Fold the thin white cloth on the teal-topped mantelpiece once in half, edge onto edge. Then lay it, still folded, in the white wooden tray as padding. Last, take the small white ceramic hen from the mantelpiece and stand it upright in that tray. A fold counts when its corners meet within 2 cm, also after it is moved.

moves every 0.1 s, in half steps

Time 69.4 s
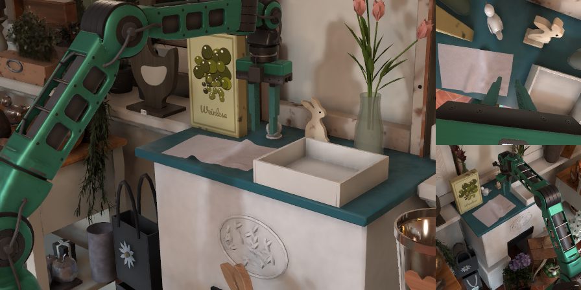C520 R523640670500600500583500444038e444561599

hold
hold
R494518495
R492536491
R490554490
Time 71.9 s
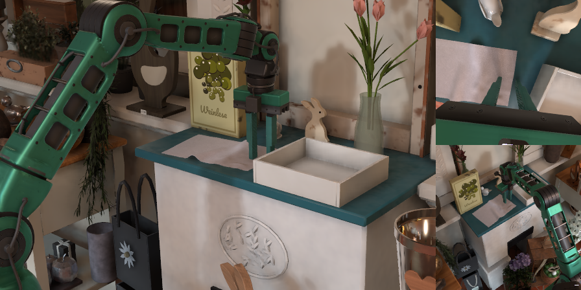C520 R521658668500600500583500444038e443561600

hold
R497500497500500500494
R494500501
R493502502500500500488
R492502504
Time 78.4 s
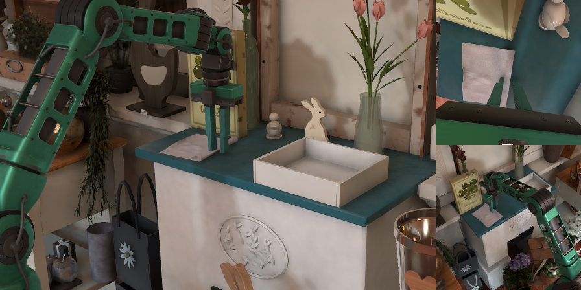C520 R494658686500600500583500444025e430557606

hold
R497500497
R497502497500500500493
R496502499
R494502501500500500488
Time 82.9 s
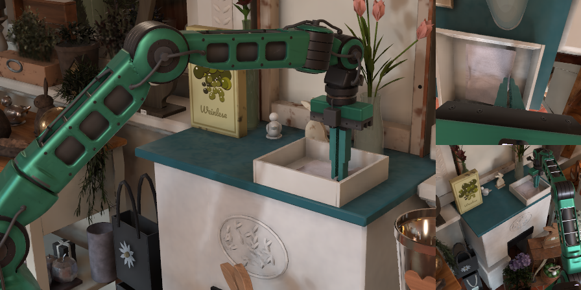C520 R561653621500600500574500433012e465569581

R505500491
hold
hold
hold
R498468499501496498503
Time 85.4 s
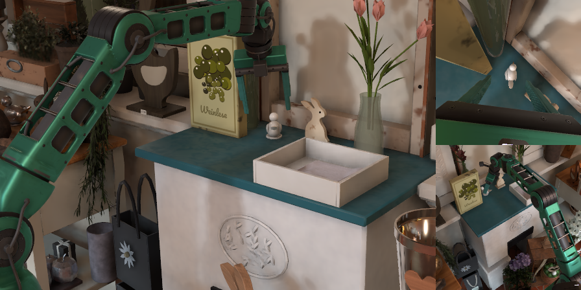C520 R528637706512593534599490490096e446565603

R528510548505492497500
R514504527504494498500
hold
hold
hold
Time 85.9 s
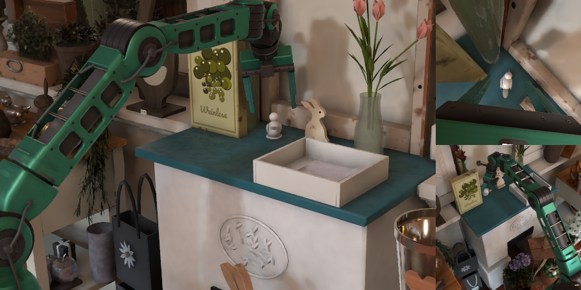C520 R531638711512592537599490493096e451572607

hold
hold
R498520496
R498542496500500500494
R497554497500498500500
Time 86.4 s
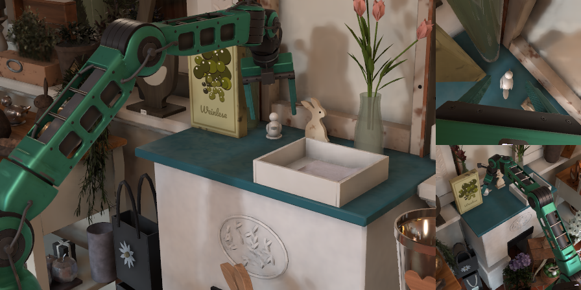C520 R531644711512592537599490493093e451572607

R495554496500498500488
R497550495
R497540497
R498524499
hold
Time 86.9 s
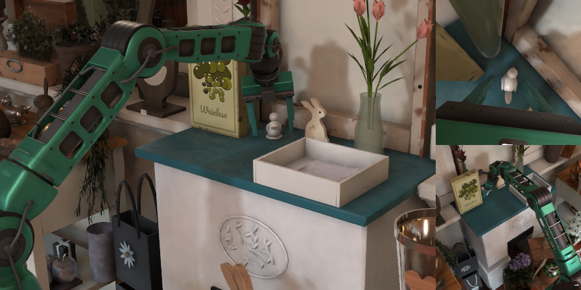C520 R531654710512592537599490494084e451573609

hold
R497496497501500498460
R497496497501500498460
R497496497500500500460
hold
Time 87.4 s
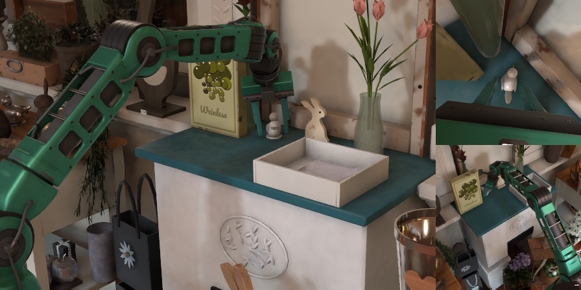C520 R531654710512592537599490494045e451572609

R497498497500500500460
R497498497500500500460
R497498497500500500460
R498498499500500500460
R498498499500500500490
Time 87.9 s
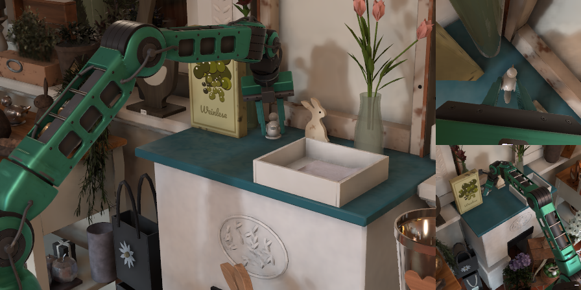C520 R531654710512592537599490494037e451572609

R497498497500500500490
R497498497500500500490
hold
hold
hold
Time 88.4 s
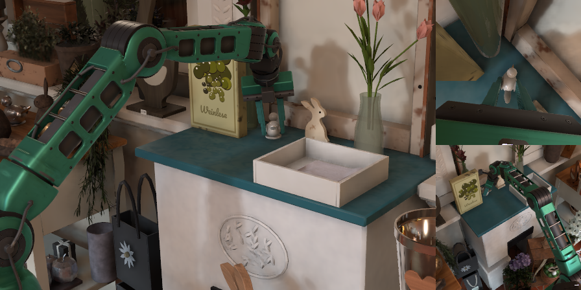C520 R531654710512592537599490494037e451573609

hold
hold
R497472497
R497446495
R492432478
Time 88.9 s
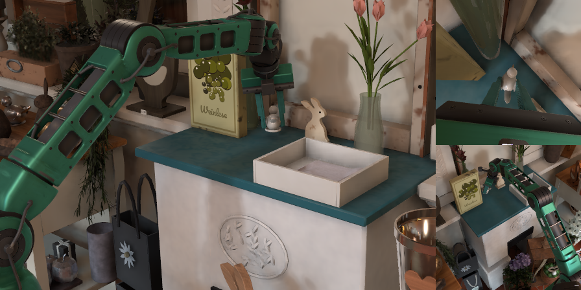C520 R531649710512592537599490494037e451572608

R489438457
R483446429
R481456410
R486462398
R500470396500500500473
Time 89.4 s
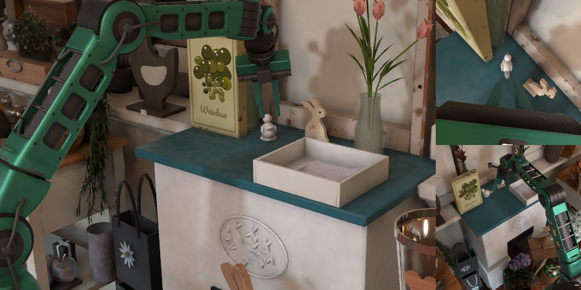C520 R528636690512592537599489494027e443558594

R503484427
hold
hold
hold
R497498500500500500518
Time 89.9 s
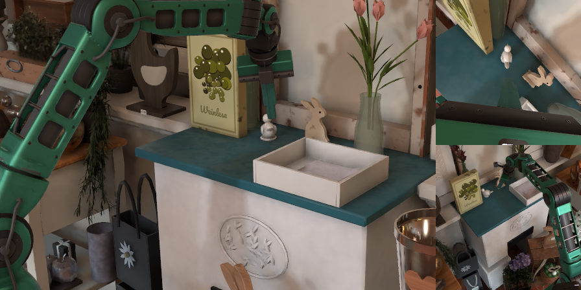C520 R528635683512592537599489494000e441554589

R496502517497498503500
R497506539493496505540
R496512559491492508540
R494512570491490508540
R494514570491492508534
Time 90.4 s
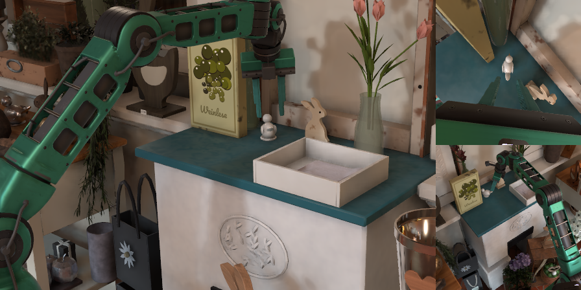C520 R528637695506595532600494499045e450564598

R493512569491492508538
R494510552492494506500
R493510533493496505500
R492502516
hold
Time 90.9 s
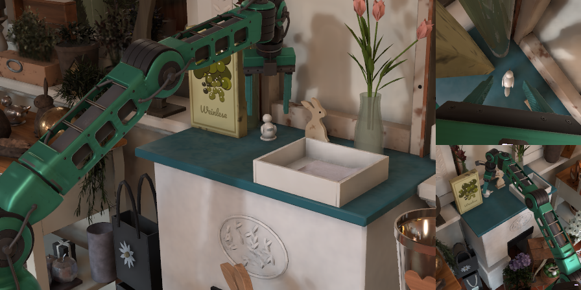C520 R527640708499597525600500504083e460583612

hold
hold
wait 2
R497500495
hold
hold
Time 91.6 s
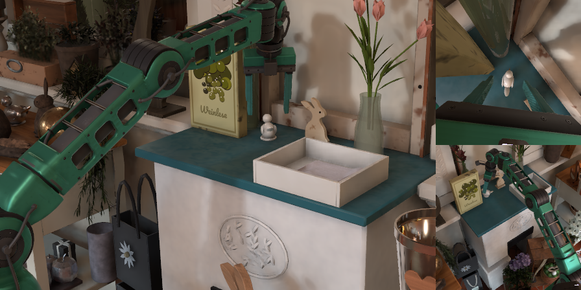C520 R527640708499597526600500504083e460583611

hold
R495520496500498500500
R495540496500496500495
R495550496500496500500
R495546496500498500488
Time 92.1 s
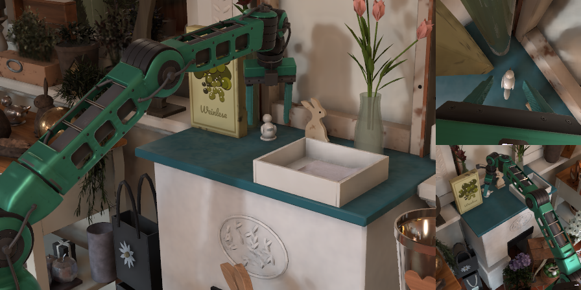C520 R527647708498597526600500506083e460583611

R497544497
R497540497
R497522497
hold
hold
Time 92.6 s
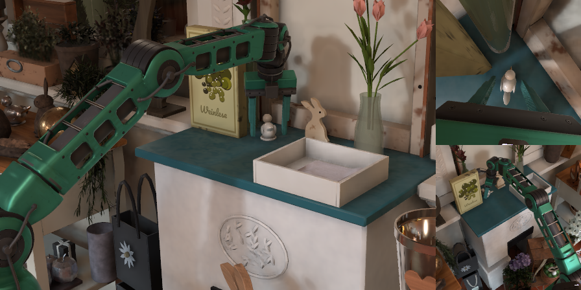C520 R527654708498597525600500506071e460584612

R497496495501500498460
R497498495501500498460
R495498496500498500460
hold
R497498497500500500460
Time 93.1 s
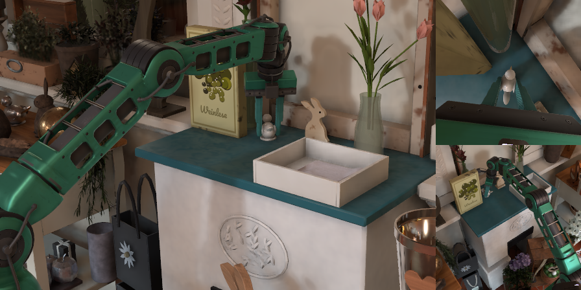C520 R527654708498597525600500507037e460583612

R497496497501500498462
hold
R495496496500500500500
hold
hold
hold
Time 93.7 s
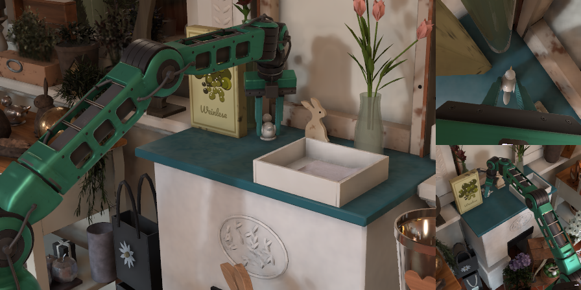C520 R527654708498597526600500507037e460583611

hold
R495474496
R495448493
R495434478
R497438459
R496442435
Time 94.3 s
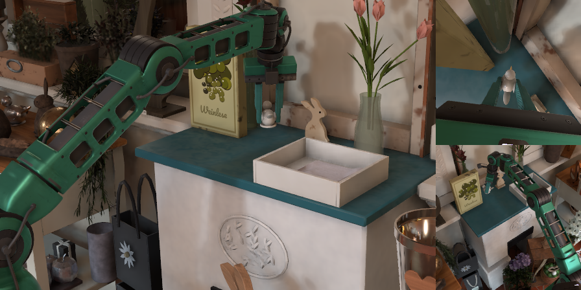C520 R527643704498597526600500507037e459580608

R499448413
R507460403
R518472399
R528482396
R534486399
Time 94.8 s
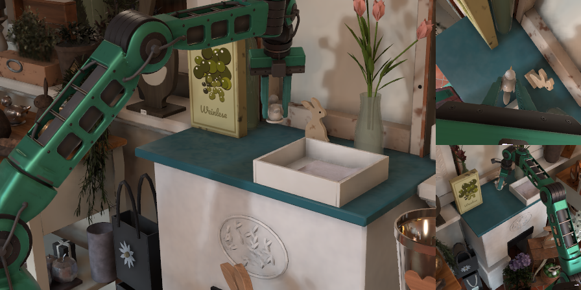C520 R531634680498597526600500507037e456565591

R540492398
R541496399
R540496401
R541496399
R541498402
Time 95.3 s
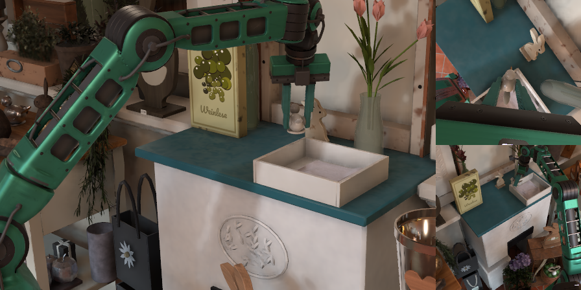C520 R542633654498597526600500507037e458562577

R540506406
R533516419
R526530433
R518548453
R509562466
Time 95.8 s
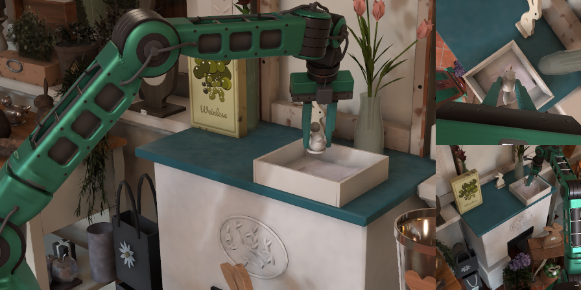C520 R550640635498597526600500507037e462562569

R504560480
R501548486
R499526492
R498508496
hold
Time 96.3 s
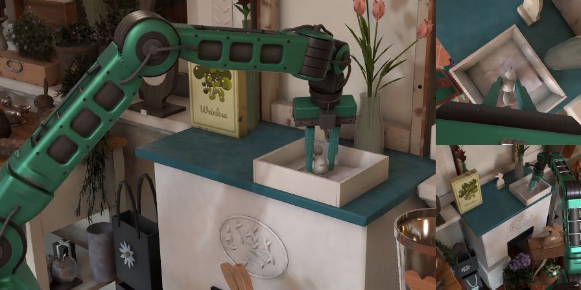C520 R551651632498597526600500507037e462563571

hold
hold
R498502499
R498506499
R497510497
R497508497
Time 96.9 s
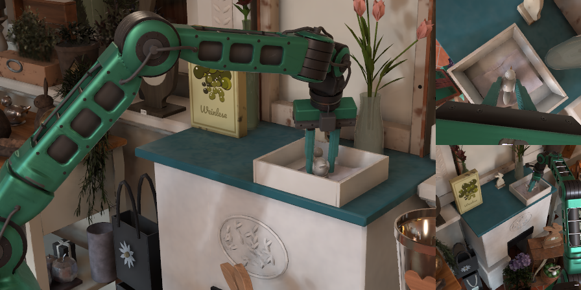C520 R551652632498597526600500507037e462563572

R497508497
R497498497
hold
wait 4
R498498499500500500527
hold
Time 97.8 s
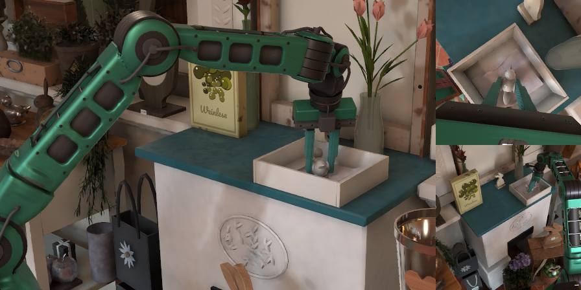C520 R551652633498597526600500507037e462563572

hold
hold
hold
hold
R498494496501500498503
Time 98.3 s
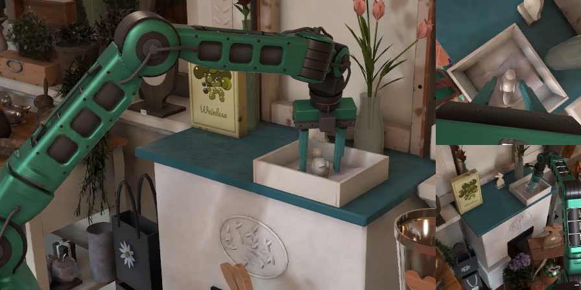C520 R551652633498597526600500507064e462563572

R498474496
R498450496500500500504
R497430497
R494424495500500500510
R486422486
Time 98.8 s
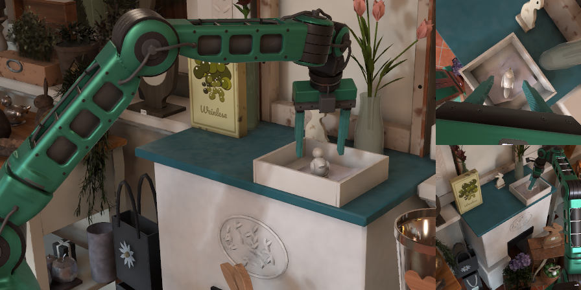C520 R551640632498597526600500507081e461561568

R476424475500500500512
R468430463
R463436457500500500507
R466452462
R475466474
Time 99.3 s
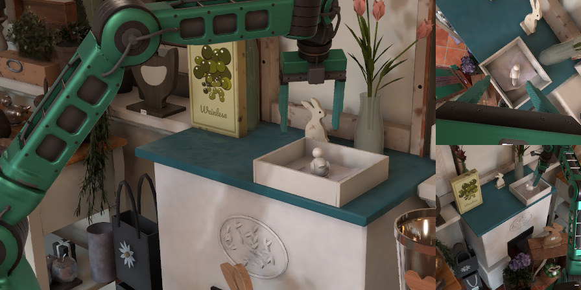C520 R544623624499597526600499506100e454554560

R486482483
hold
R498500499
hold
hold
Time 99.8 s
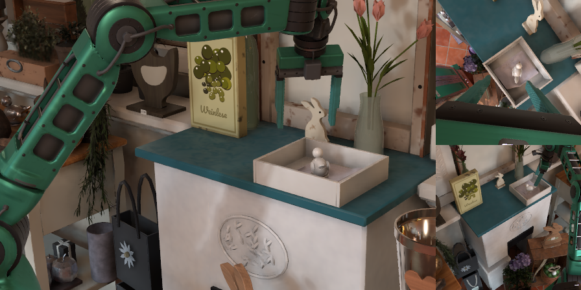C520 R542621622499597525600500506100e452553559

hold
hold
hold
hold
hold
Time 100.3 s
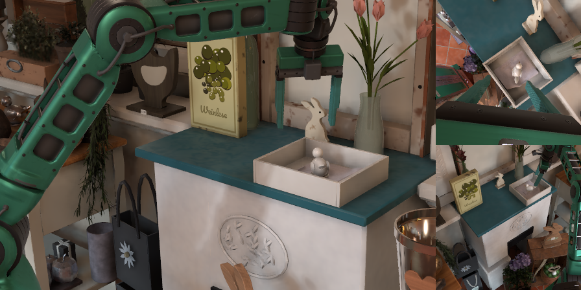C520 R542621622499597525600500506100e452553559

hold
hold
hold
hold
hold
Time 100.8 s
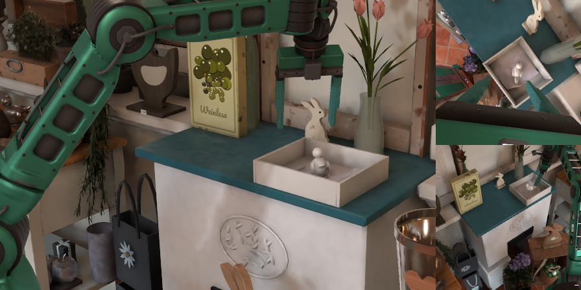C520 R542621622499597525600500506100e452553559

done
